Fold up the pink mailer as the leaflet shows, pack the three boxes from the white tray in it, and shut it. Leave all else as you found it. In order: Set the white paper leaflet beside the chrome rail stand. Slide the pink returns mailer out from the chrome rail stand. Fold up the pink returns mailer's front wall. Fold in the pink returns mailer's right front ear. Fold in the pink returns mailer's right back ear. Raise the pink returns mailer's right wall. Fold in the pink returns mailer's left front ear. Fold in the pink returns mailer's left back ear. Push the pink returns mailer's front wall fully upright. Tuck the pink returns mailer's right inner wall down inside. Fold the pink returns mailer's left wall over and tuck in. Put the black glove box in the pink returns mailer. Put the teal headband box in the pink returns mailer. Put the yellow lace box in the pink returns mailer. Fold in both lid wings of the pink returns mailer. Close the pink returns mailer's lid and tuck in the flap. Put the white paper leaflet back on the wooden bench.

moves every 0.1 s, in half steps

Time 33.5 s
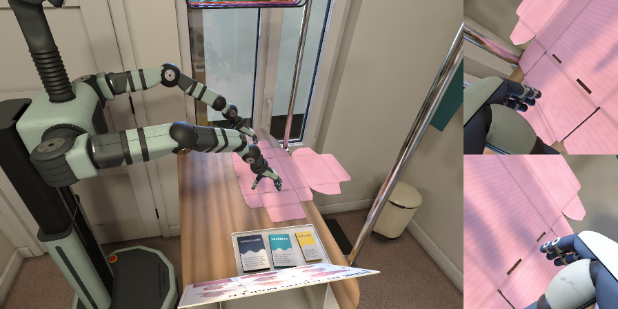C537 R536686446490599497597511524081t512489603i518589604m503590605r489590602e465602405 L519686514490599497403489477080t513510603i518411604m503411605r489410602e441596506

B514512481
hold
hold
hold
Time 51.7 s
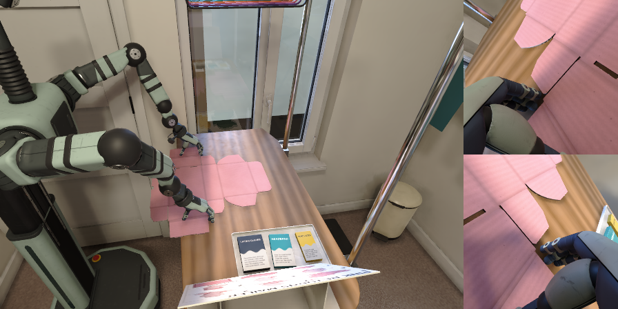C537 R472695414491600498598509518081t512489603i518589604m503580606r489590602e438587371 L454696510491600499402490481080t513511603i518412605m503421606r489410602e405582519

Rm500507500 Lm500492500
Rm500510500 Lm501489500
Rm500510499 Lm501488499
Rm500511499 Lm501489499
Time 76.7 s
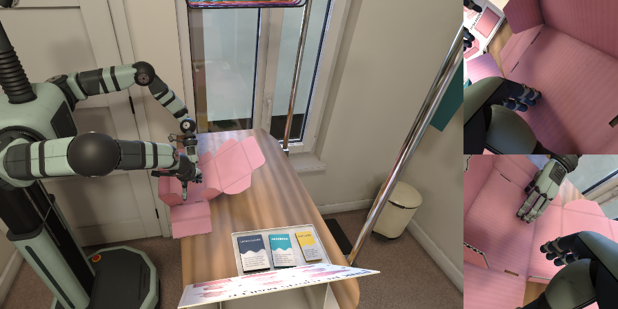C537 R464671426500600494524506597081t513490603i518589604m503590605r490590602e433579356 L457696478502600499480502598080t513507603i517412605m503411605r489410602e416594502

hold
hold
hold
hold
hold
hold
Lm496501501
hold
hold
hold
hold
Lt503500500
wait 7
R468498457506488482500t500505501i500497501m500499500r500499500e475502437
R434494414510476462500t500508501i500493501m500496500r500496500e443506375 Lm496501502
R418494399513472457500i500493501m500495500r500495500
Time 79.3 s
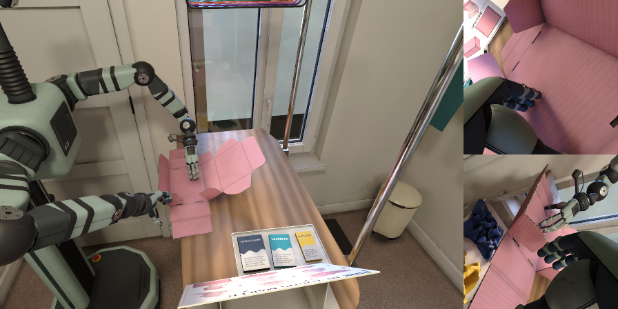C537 R443675399541591509502489599071t513498604i518581605m503583605r490582602e404594314 L457696478502600499479502598080t515507604i517412605m501410606r489410602e416594502

R453584458507500468500t500500501 Lt498499500
R474590473503500473500t500499500 Lm501501501
R491592487501502480500e579540546 L498516504t498499500m501501500
R502590499503502482500e602552566
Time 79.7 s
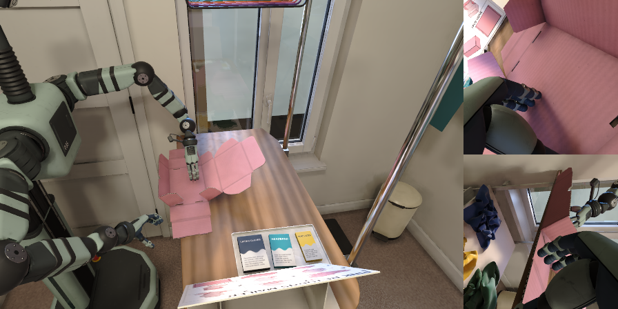C537 R437694392558581512500485599071t513498605i518581605m503581605r490582602e405607314 L457696478503600499479502598080t515507603i517412605m502410606r489410602e416594502

R507590505506502482500e576582567 Lt497499500
R508592509507504481500e545604561 Lm501501501
R515574511506504482500 Lt496499500
R533536514504502489500 Lt495499500
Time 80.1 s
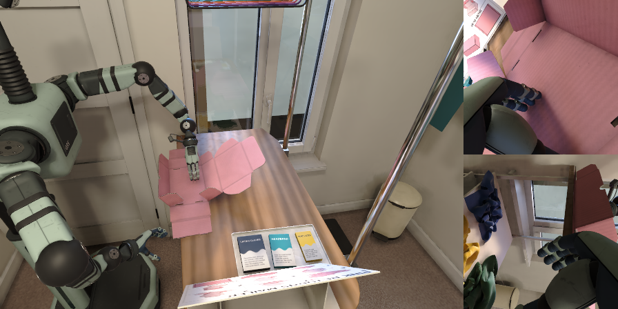C537 R439712393568572514500481598071t513497605i518581605m503581605r490582602e416626327 L457696478502600499479501598080t515507603i517412605m503410605r489410602e416594502

R547510515
R551502514500500497500 Lt495499500
R539492506 Lm501502502
R522476492498498501500
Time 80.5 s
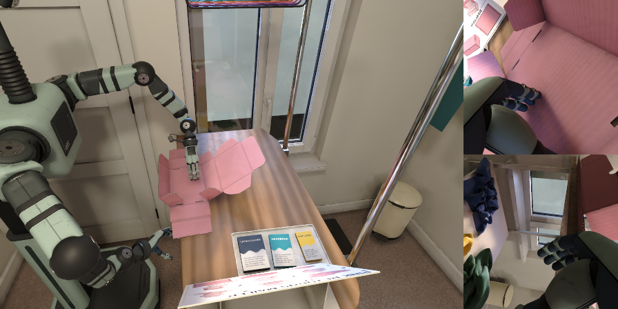C537 R449713395570570514499480598071t513497605i518581605m503581605r490582602e419626330 L457697479502600499478501598080t514507603i517412605m503410605r489410602e416594502

R509460479
R506446476497498503500
R510440484497498503500
R513438497495498504500e480440470
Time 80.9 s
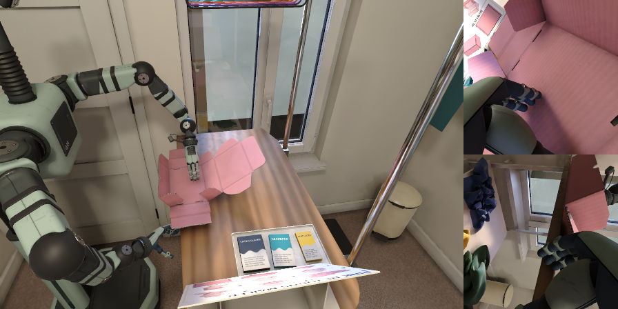C537 R451702391569571514498482598071t513497605i518581605m503581605r490581602e417614324 L457696479502600499478501598080t512507603i517412605m503410605r489410602e416594502

R518438506495496507500 Lm501503501
R521438509495496507500r499500500
R522440513495496507500
R521440521495492507500r499500500 Lt499498500
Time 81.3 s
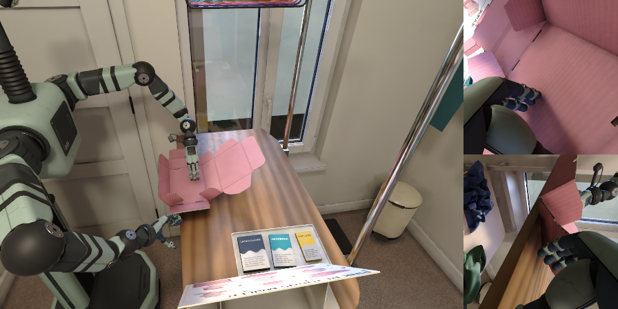C537 R454691392566574513496485599071t513497605i518581605m503581605r490581602e413602320 L457696478502600499478501598080t512507603i517412605m503410605r489410602e416594502

R518442530497490508500
R516446537495490510500
R515448545494488508500 Lm500503502
R513450549494488508500
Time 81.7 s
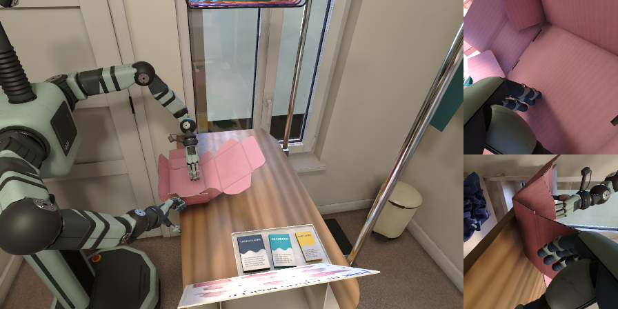C537 R458679398560578515490488599071t513497605i518581605m504580605r489581602e416591324 L457697479502600499478501598080t512507603i517412605m504410605r489410602e416594502

R512456553495490510500r501500500 Lt500499501m500504502
R511462556497490508500
R510468560498490507500
R507476563498490504500
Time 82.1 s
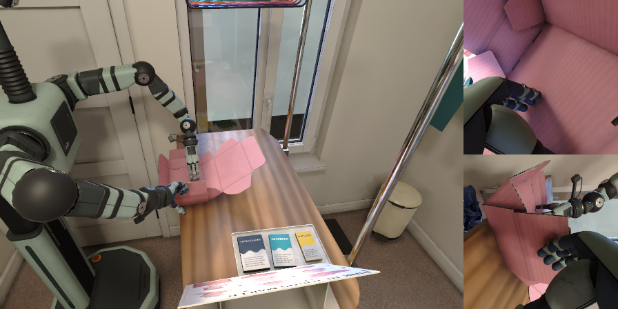C537 R460670410554582518482491598071t513497605i518581605m504580605r490581602e422582333 L457696478502600499479501598080t512507603i517412605m503410605r489410602e416594502

R506482559497490503500m499501499e528488547
R505488551498490501500 Lt501499500
R497492521500494506500
R485494476498502513500m500502500
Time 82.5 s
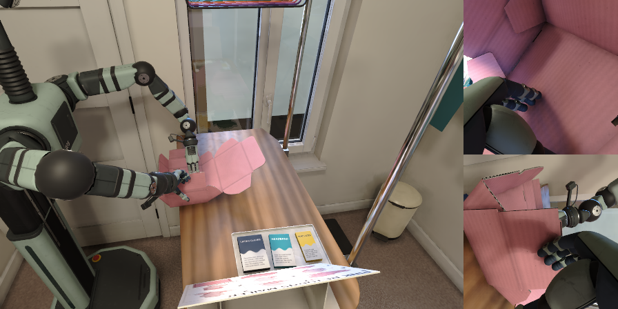C537 R461667421550584520475491597071t513497605i518581605m503580605r490581602e426579341 L457696479502600499479502598080t513507603i517412605m504410605r489410602e416594502

R472496443497510518500
R459498427497512518500
R449496435496510522500
R441490456494510526500
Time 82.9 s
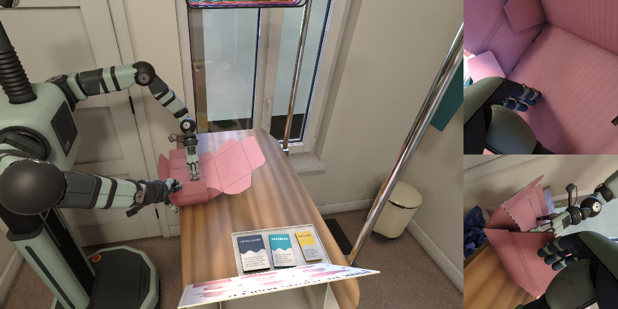C537 R453666407539591515484491598071t513497605i518581605m503581605r490581602e416577330 L457696478503600499479501598080t512507603i517412605m503410605r489410602e416594502

R442486476492510531500 Lt501499500
R453486485491510532500
R470490502491508529500 Lm500504501
R494494526491504521500
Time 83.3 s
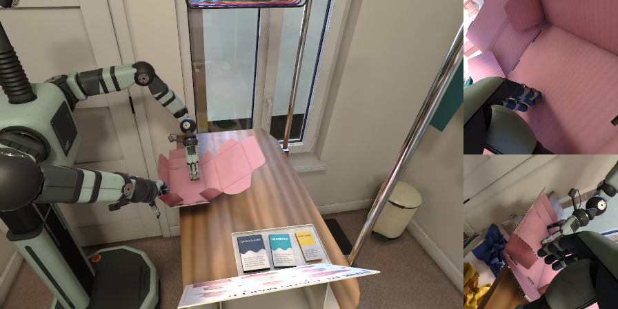C537 R442664403519598508492494600071t513497605i518581605m503582605r490581602e412571329 L457696479503600499479501598080t512507603i517412605m503410605r489410602e416594502

R517498559490502516500m500499500 Lt502499500
R534498592492502515500
R530498590494500511500e556500586
R513500549e527506540
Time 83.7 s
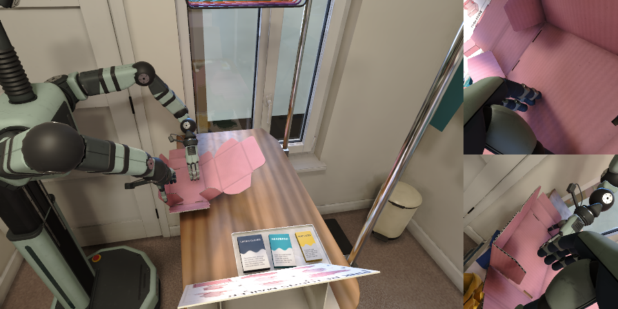C537 R446664417509600502494499600071t513497605i518581605m503581605r490581602e424568347 L457697478502600499479501598080t513508603i517412605m504410605r489410602e416594502

Re507504508
hold
Lm499505502
R501498502
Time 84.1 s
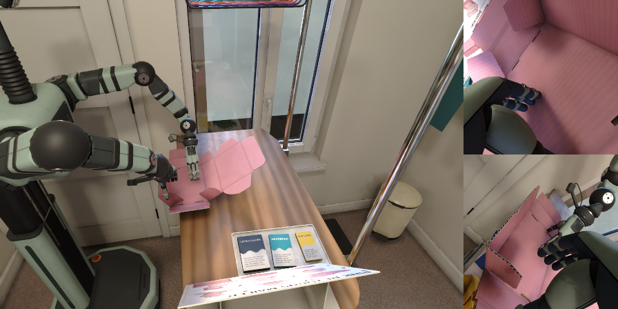C537 R447664420508600501494499600071t513497605i518581605m503581605r490581602e424569348 L457697478503600499479501598080t513507603i517412605m503410605r489410602e416594502

hold
hold
hold
hold
hold
hold
Lm500505502
hold
hold
hold
hold
hold
hold
Lm500506502
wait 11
Lm499506502
hold
hold
hold
hold
hold
Lm500506502
hold
hold
hold
hold
hold
hold
hold
Lm500506501
hold
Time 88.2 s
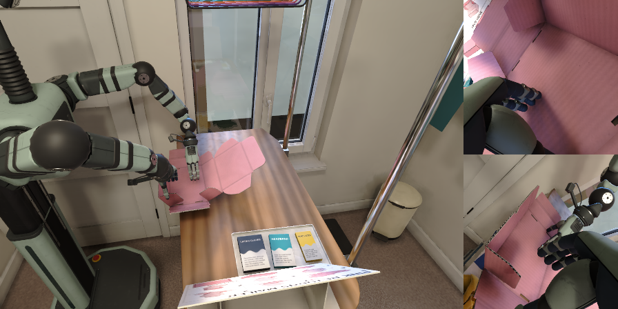C537 R447663420508600501494499600071t513497605i518581605m503581605r490581602e424569348 L457696478503600499479502598080t513507603i517412605m503410605r489410602e416594502

hold
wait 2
Lm500506502
R513506512501500502500 L493506504
R548522543500500506500 L491484505
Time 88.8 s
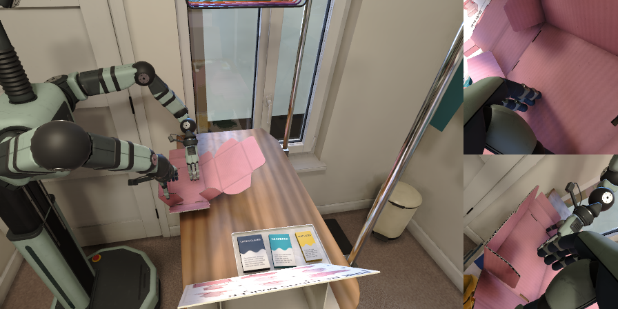C537 R447664420508600501494499600071t513497605i518581605m503581605r490581602e425569349 L457696478502600499479501598080t513507603i517412605m503410605r489410602e416593502

R572536568497500508500 L491460508t500501501
R568538576497498508500 L491444508t499503501m501500500
R547532573500496506500t500501500i500499500m500499500r500499500 L481436509501496502500t499504500m500496499
R526528570500492503500t500505501i500496501m500498501 L467428507504486502500m500495499
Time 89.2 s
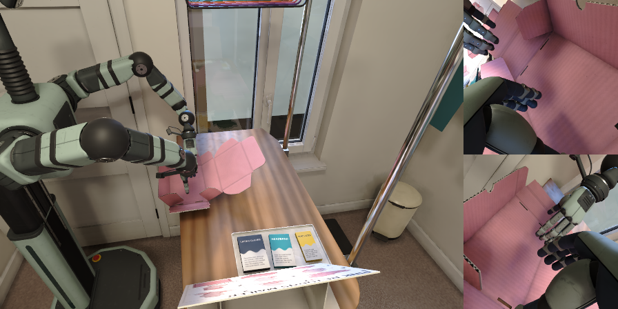C537 R462672436502600500492500600071t513497605i518581605m503581605r490581602e435578366 L455686481501600501477499597080t513510603i517412605m504414606r489410602e414582501

R512526566500490500500t500501500i500499500m500499500 L448428510507476502500
R506526556502488499500 L432438516508472503500
R504534539502488499500 L417458524507470499500
R503550519 L401488535505468488500
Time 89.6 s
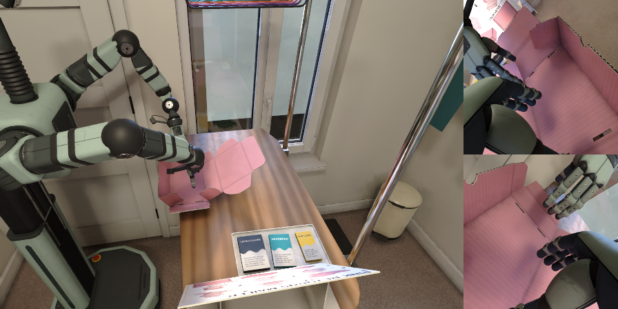C537 R464677448501600500484500599068t513499605i518579605m503580605r490580602e438586379 L444674483499600506461495592080t513511603i517412605m503411606r489410602e405563498

R500562503 L392512543502464477500
R499568498 L401528541501462473500
R499566498 L428548530500468476500
R498556501 L472582514502484487500
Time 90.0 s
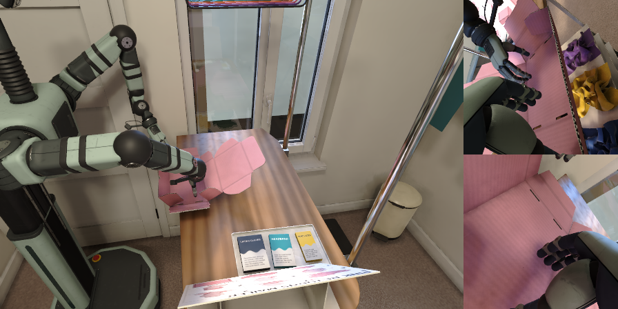C537 R464692449501600500483500599069t513499605i518580605m503580605r490580602e440596382 L422679492516598509436503577080t513511603i517412605m503411606r489410602e401566513

R500538500 L505592493
R502518496 L519556467500500500500
R499516490m500502501 L524514458500502500500
Rt499501500 L533490474500506500500
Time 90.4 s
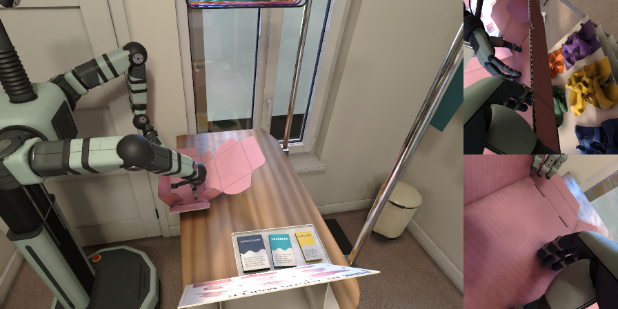C537 R464695450502600501482499598068t513498604i518580605m504578604r490580602e440599383 L425692488517598510436503576080t513511603i517412605m503411606r489410602e408579514

Rm499503501 L542484493499508498500
L549482502497510497500
Ri499500500m499503502 L554482501496516498500
L552488490494526502500t499498501
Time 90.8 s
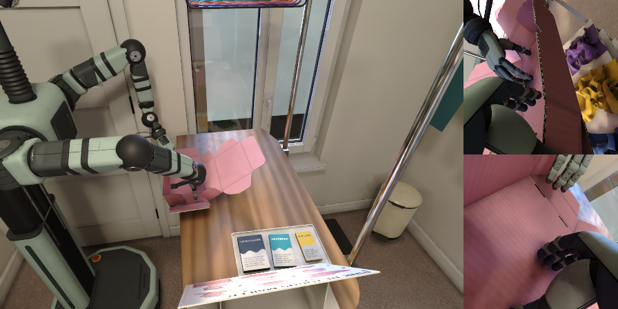C537 R464695450502600501483499598068t513499604i518580605m504579604r490580602e440599383 L435688488519598507442506581080t514512603i517412605m503411606r489410602e408576510

L549494474494534508500
L546498455499532517500
L539502438505526524500t499497501
Ri501500500m499504502 L524508418509522526500
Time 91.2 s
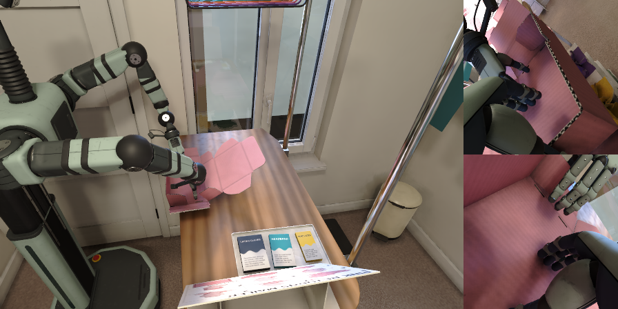C537 R465695450502600502482499598068t513499604i517580605m504578605r490580602e440599383 L444687481511599502459503591080t513511603i517412605m503411606r489410602e412577501

L506514413510516521500
Rt498501500 L490520424509508513500
Rt498500500m498504501 L479524442508502506500
Rm498504501 L472526458507500502500
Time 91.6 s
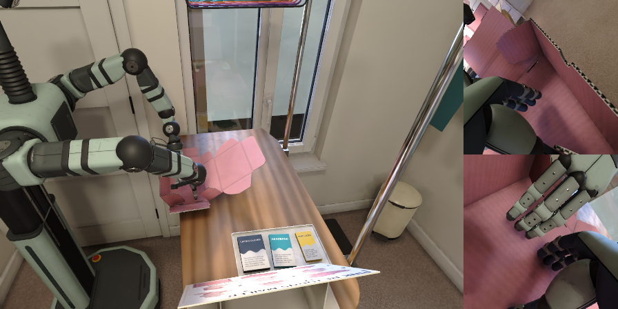C537 R465695450502600502482498598067t513500605i518580605m504579605r490580602e440599383 L443692463498600509469491594080t512510603i517412605m503411606r489410602e415578487

L476504481502502499500
L491456523492504497500t501499500
L507424557486500496500
L518432567489482496500t501501500
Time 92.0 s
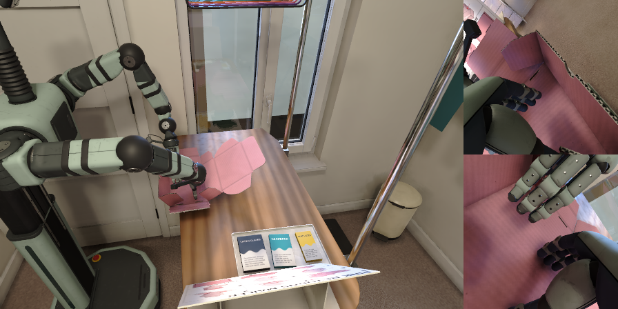C537 R465695450502600502482498598067t513500605i518580605m503580605r490580602e440599383 L441685466500600505469495595080t512509604i517412605m503411606r489410602e412572490

Rt498498500 L525452563493464498500
Rm499505501 L533464559496456498500
L538472560497456500500
L540482558497458500500
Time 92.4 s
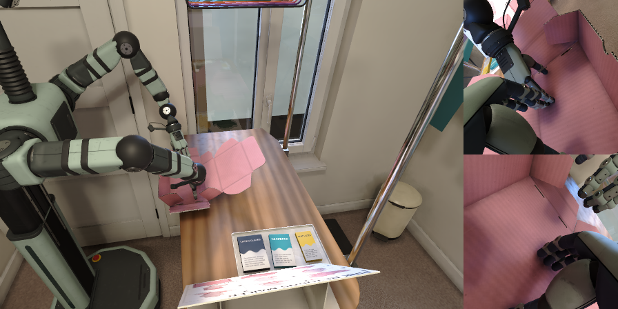C537 R464695450502600502483498598068t513499605i518580605m503579605r490580602e440599383 L447676479500600501443499582080t512510603i517412605m503411606r489410602e407566499

L532490549499464498500
Rt498498499 L518496527499480498500
hold
Rm498506501
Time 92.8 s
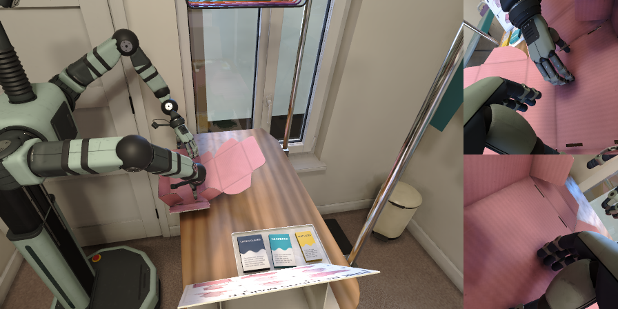C537 R464695450502600502483498598068t513499604i518580605m504579605r490580602e440599383 L452675485501600500430500572080t512510603i517412605m503411606r489410602e405566503

hold
hold
L517500525500480500500
L536502551499460498500
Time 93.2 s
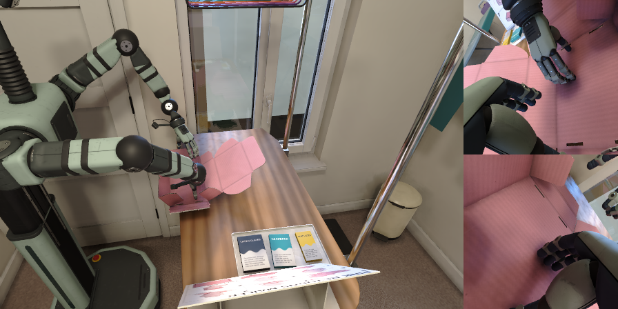C537 R464695450502600502482498598068t512499604i518580605m503579605r490580602e440599383 L453675487501600501427500568080t513510603i517412605m503411606r489410602e405566503

Rm499506501 L546504566497454497500
L548508564499454498500
L547510560499452498500
L542510551500454497500
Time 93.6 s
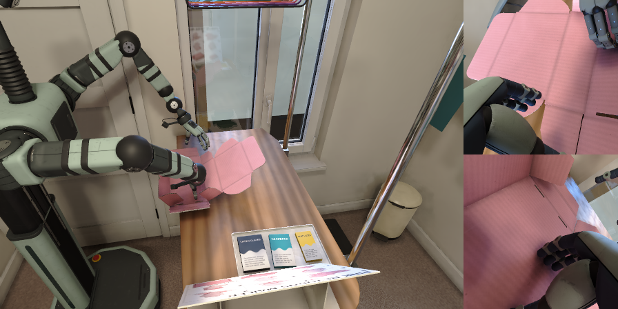C537 R465695450502600502482498598068t512499604i518580605m504579605r490580602e440600383 L463676501503600500408502538080t513510603i517412605m503411606r489410602e405569507

Rm498507501 L532514541500454497500
L526518527499456498500
Rt499498500 L519536516500470500500
L514554507501484502500
